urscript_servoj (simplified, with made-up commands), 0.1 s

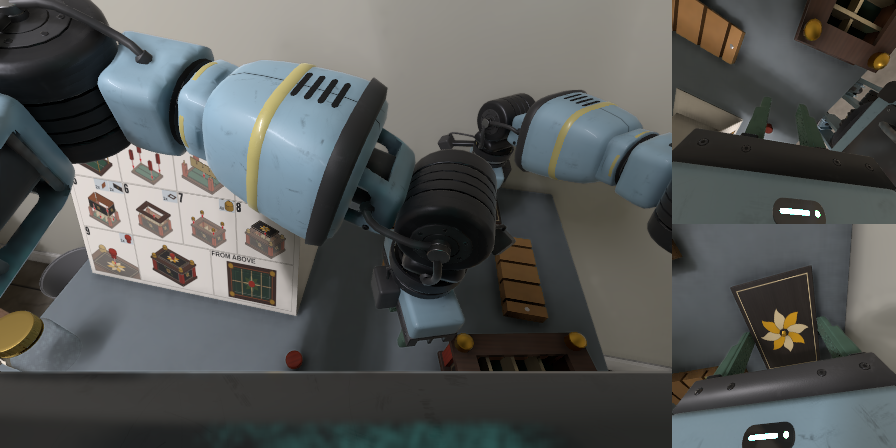R joints 89 28 -98 51 -88 75 -56, 594 -294 22, 0 0 -100, 98 -19 0, 89. L joints 110 -3 -100 108 -82 77 -154, 264 -84 148, 1 1 -100, -99 -13 -1, 36. Torso joints 515. Base. Head 0 50. Camera 93 0 541, 64 0 -77, 0 -100 0
right: servoj([1.5511, 0.4911, -1.7166, 0.8880, -1.5417, 1.3084, -0.9811])
right: rq_move(49)
left: servoj([1.9182, -0.0444, -1.7476, 1.8936, -1.4343, 1.3402, -2.6798])
left: rq_move(172)
set_torso([0.515])
set_base([0.000, 0.000, 0.0000])
set_head([-0.0004, 0.8711])

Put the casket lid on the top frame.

right: rq_move(76)
set_base([0.000, 0.000, -0.0001])
set_head([0.0025, 0.8696])
